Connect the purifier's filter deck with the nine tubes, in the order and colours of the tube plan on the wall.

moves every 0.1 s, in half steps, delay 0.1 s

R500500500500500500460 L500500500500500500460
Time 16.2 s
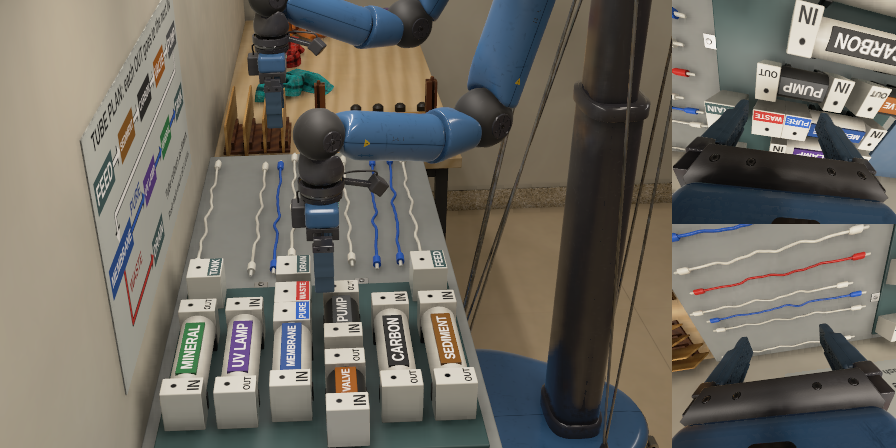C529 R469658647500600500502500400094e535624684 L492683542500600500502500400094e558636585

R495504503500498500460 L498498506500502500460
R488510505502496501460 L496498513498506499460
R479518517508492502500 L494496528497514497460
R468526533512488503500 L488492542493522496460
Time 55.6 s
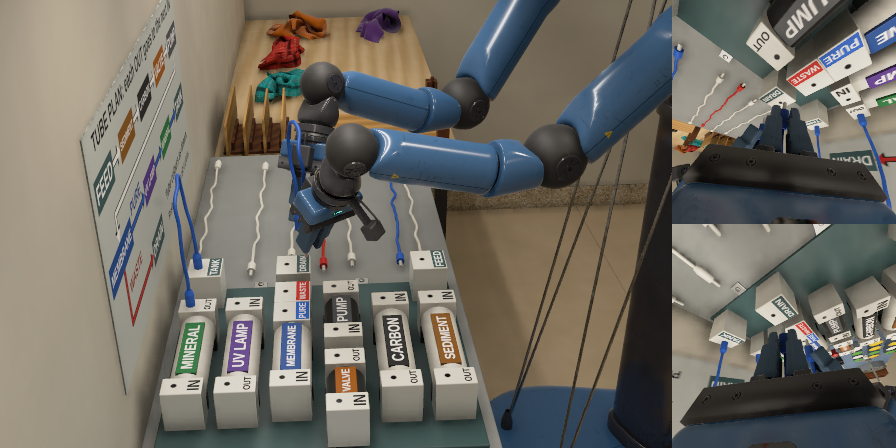C529 R482676571482586453592498462013e558651639 L485676553469587540421500439012e580639550

B524509509
B526510511
B528510512
B529510512
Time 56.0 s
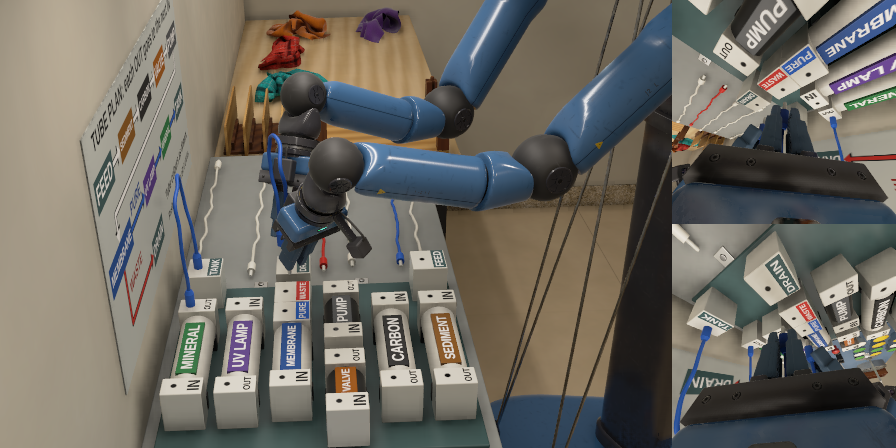C529 R475676558483586452594498465013e549651628 L479676540468587539423500437012e574639540

B530511512
B531512513
B531512513
B530511512
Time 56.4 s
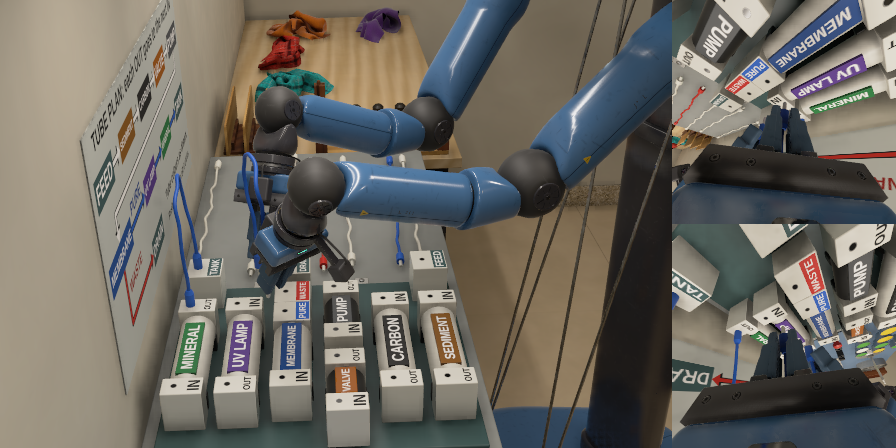C529 R466676541485586452595498468013e539651615 L471676523467587537425500434012e567639528

B530511512
B529510512
B527510511
B524509510
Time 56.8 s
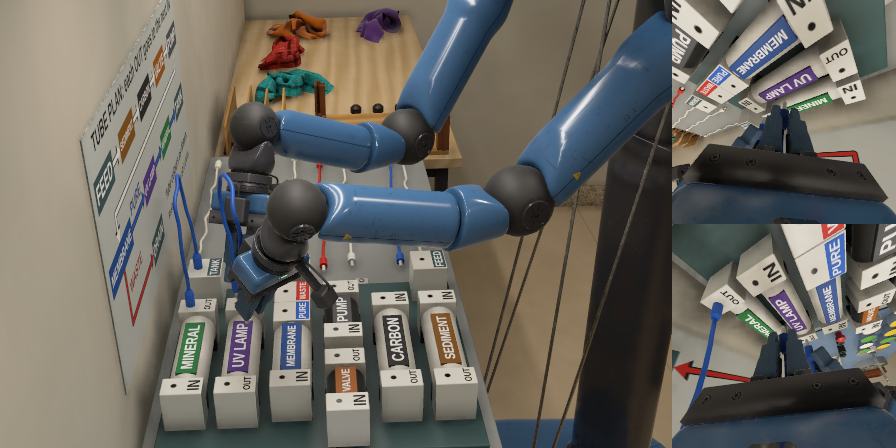C529 R459677523487586451596498472013e526651598 L464676505465586536428500431012e559639512

B522508509
B520507508
B517506507
B514505506
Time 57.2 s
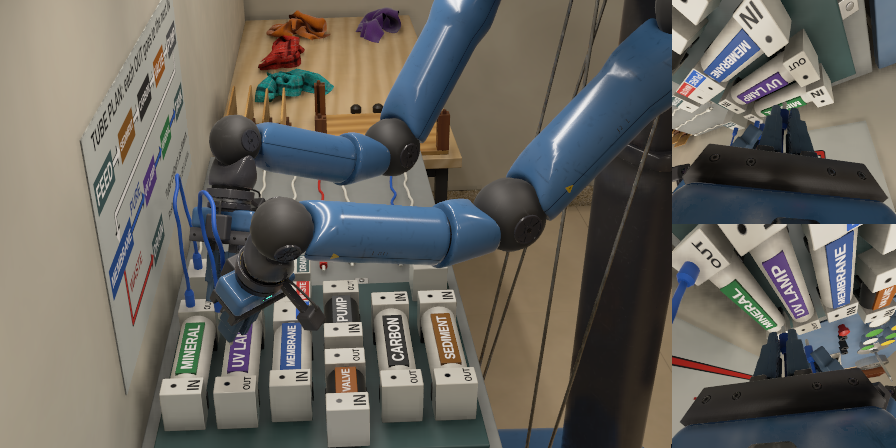C529 R454676512489586451597498475013e520651589 L460676494464586535430500429012e554638504

B511504505
B507503503
B503501501
hold
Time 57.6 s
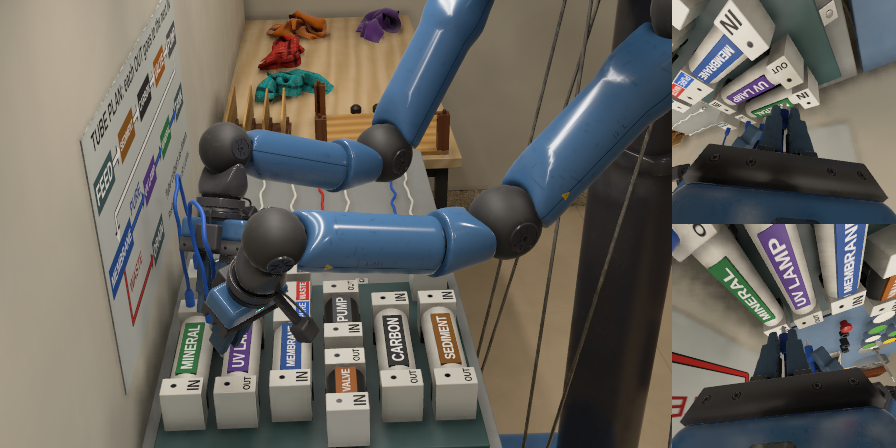C529 R453677507489586451597498476013e518651585 L459677490464586535430500428012e553638501

hold
hold
hold
hold
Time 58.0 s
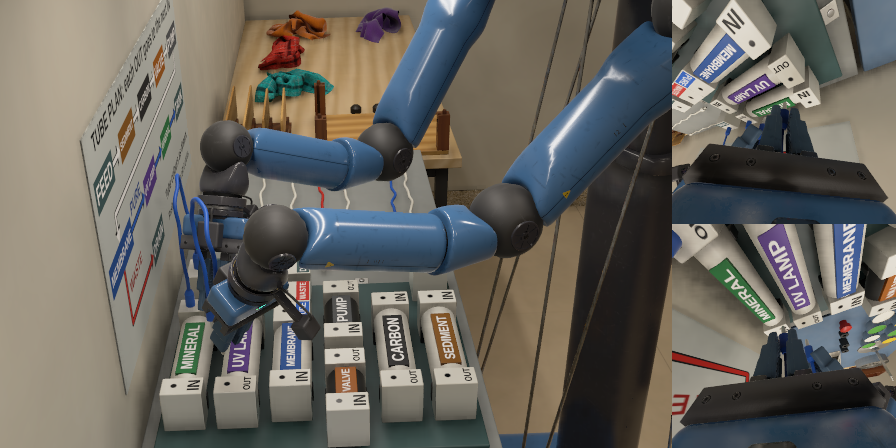C529 R453676508489586451597498476013e518651585 L459676491464587535430500428012e553639501

hold
hold
hold
R500498500
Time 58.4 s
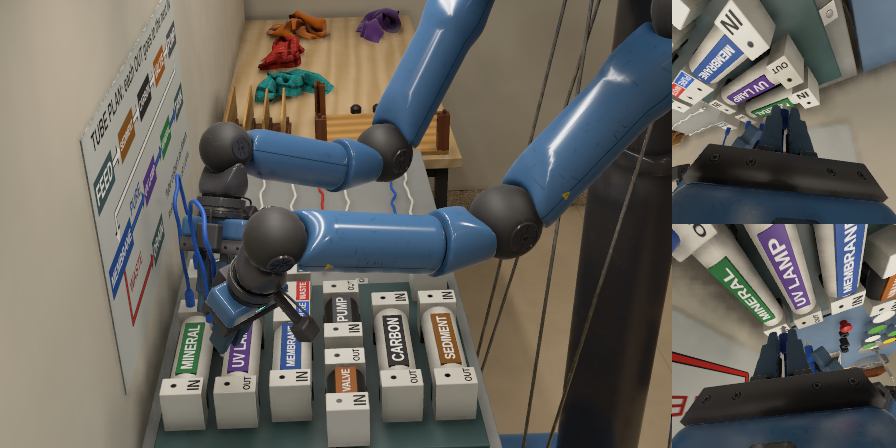C529 R453676508489586451597498476013e518651585 L459676490464586535430500428012e553639501

R493502490 L501502499
R485504476 L501508496
R470508456 L503516492
R459512439501500501500 L504520490
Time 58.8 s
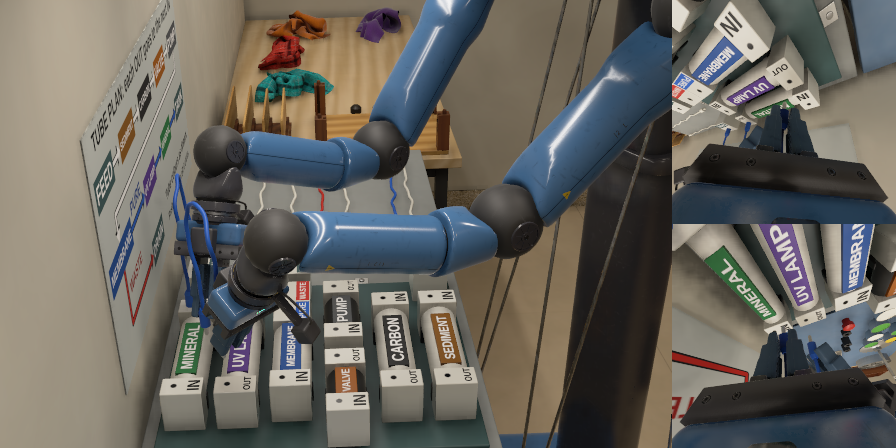C529 R449678503489586451597498476013e514647581 L459678489464587535430500428013e553639500

R459518439 L504522493503498500500
R465522448500500503500 L503524497
R476522467 L501518499
R487518484 L501510501
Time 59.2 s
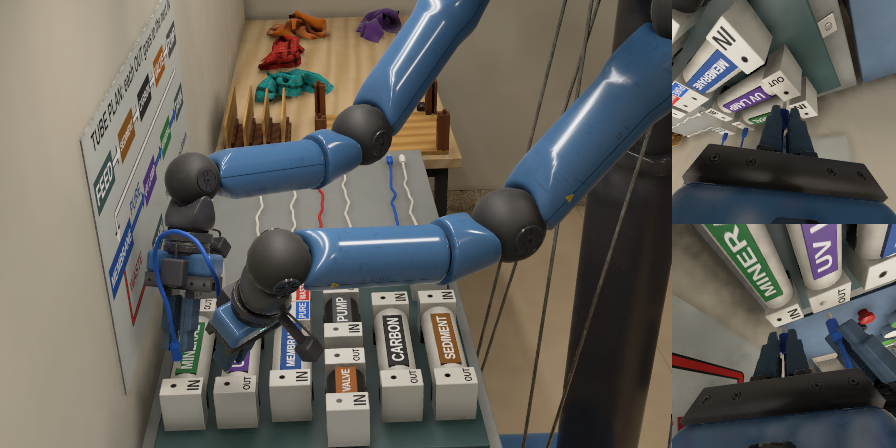C529 R441683491489587451597499476013e508636573 L460683488464586536431501428013e554639500

R496510496
hold
hold
L500500500
hold
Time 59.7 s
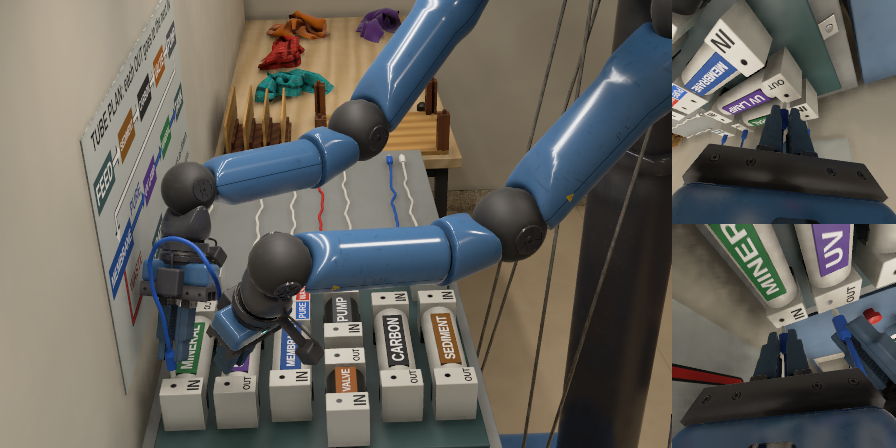C529 R441684491488586451597500476013e507635573 L460684488464586536431501428013e554639500

hold
R500500500
R499498499 L499498501
hold
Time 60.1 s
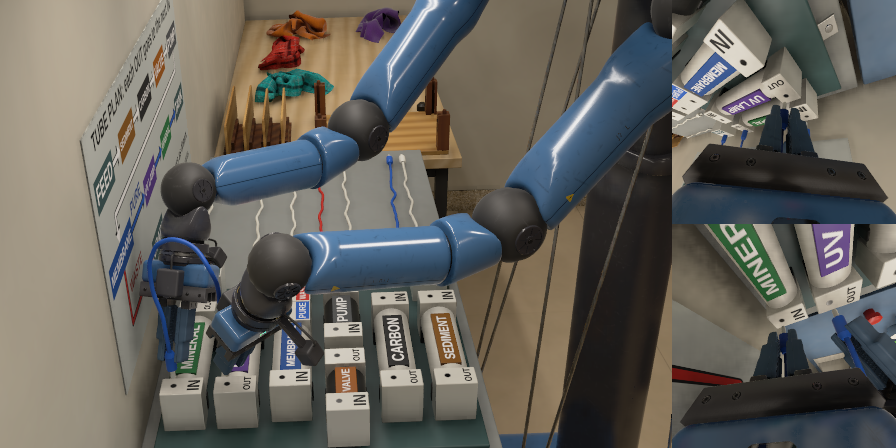C529 R441684490488586451597500476013e507635572 L460684488464586536431501428013e554639500

hold
hold
R500504500 L503504500
R500510500 L503510500499502501500
R500514500499500501500 L501514499
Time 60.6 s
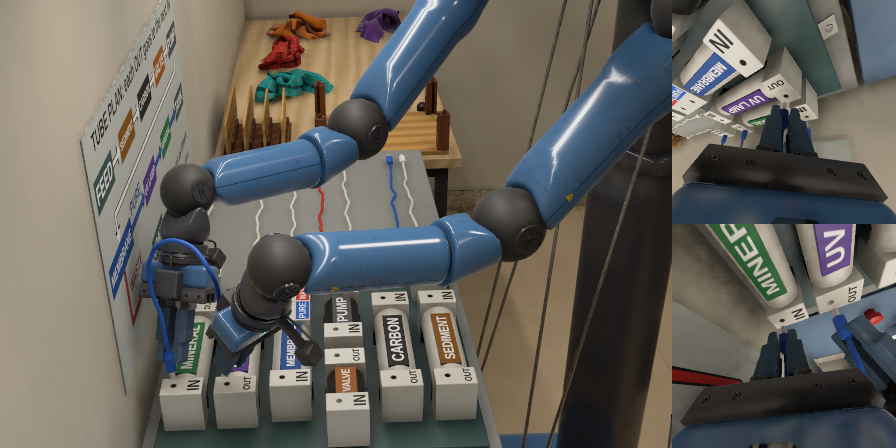C529 R440685490488587451597500476013e507635572 L460684488464586536431501428013e554639500

R501518501 L501518499
R501522501 L500520500
R500520500 L500520500
R501516501 L501518499
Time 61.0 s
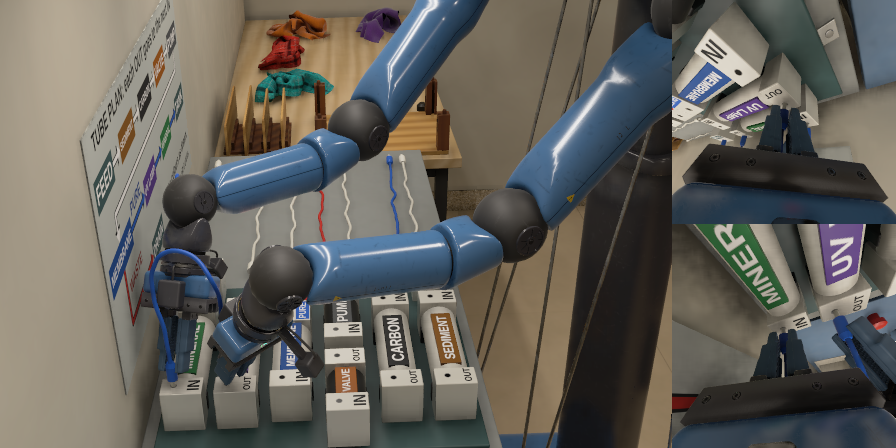C529 R440689490488586450597500476013e507635573 L460689488463586536430500428013e554640500

R501518501 L503516500
L501518499
L501516499499500496500
hold
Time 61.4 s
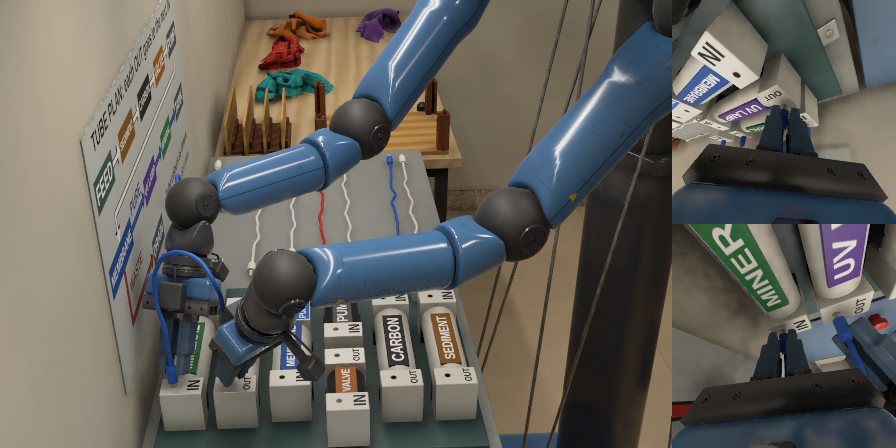C529 R440690490487585450597500476013e507635573 L460689488462585536431499428013e555640500

hold
R500518500503514497500 L501520499497484494500
R500526500506530497500 L501528499496468493500
R500528500506536497500 L501530499497464494500
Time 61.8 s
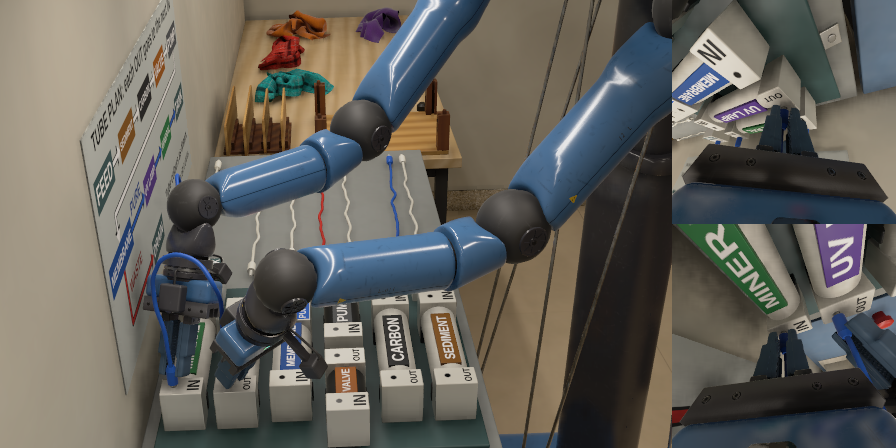C529 R440690490484586451595500469013e508636573 L460690488460586532437499423013e555641501

R500532500506538497500 L501532496500464494500
R500534500506538494500 L501534496500464492500
R500536500506530494500 L500536497499468490500
R499536501506504494500 L501536496499494493500
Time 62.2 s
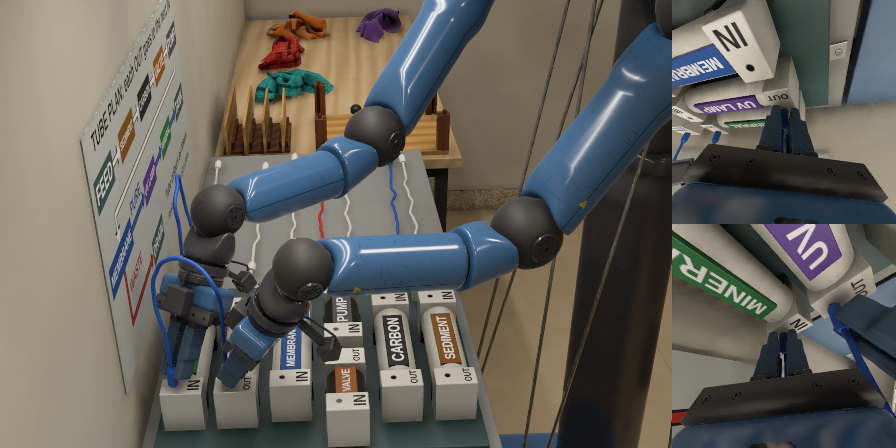C529 R441691490471586457583500444013e512639572 L460690489453586520459499409013e560647505

R496536501506478494500 L500536494499520493500
R496536501506466494500 L499536493499534490500
R496534501507464496500 L499536493499536490500
R496534501507464496500 L497536492497536492500
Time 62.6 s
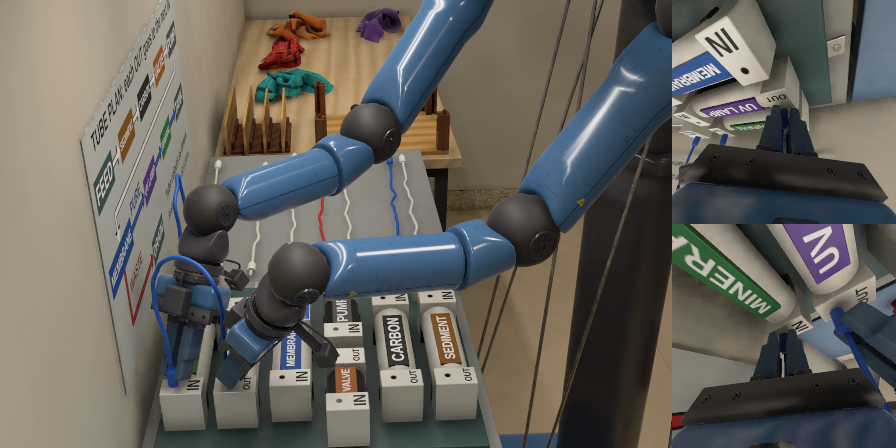C529 R441691490480585452592500461013e509637572 L460690489457586528443499418013e557643502

R496534501507470496500 L499536493496532493500
R496534501507494496500 L499536493496504493500
R499534501507522496500 L500536494497476492500
R500534500507534499500 L501536496499466493500
